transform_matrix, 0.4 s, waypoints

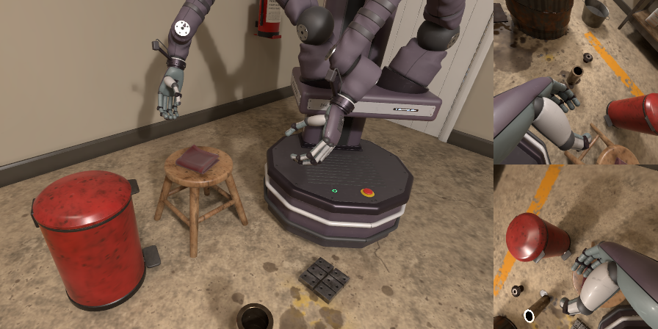R 178 -640 522, 80 33 -49, -23 -59 -77, 58, tips 15 6 140, 21 78 140, 4 79 141, -12 79 136, -27 82 121. L 379 -266 523, -18 -78 -60, -81 -22 54, 58, tips 15 -6 140, 21 -78 140, 4 -79 140, -12 -79 136, -28 -82 121. Camera 1107 -394 908, -85 1 -53, -2 100 5
right matrix: 0.547 -0.232 0.804 0.178 -0.735 -0.592 0.329 -0.640 0.400 -0.771 -0.495 0.522; gripper: 0.058; thumb: 0.015 0.006 0.140; index: 0.021 0.078 0.140; middle: 0.004 0.079 0.141; ring: -0.012 0.079 0.136; little: -0.027 0.082 0.121
left matrix: 0.555 -0.811 -0.184 0.379 -0.583 -0.221 -0.782 -0.266 0.594 0.541 -0.595 0.523; gripper: 0.058; thumb: 0.015 -0.006 0.140; index: 0.021 -0.078 0.140; middle: 0.004 -0.079 0.140; ring: -0.012 -0.079 0.136; little: -0.028 -0.082 0.121

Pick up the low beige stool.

right matrix: 0.676 -0.123 0.726 0.070 -0.671 -0.511 0.538 -0.669 0.305 -0.851 -0.428 0.470; index: 0.021 0.079 0.140; little: -0.027 0.081 0.121
left matrix: 0.562 -0.543 -0.624 0.272 -0.752 -0.023 -0.658 -0.406 0.343 0.840 -0.421 0.472; thumb: 0.015 -0.005 0.140; middle: 0.004 -0.079 0.141
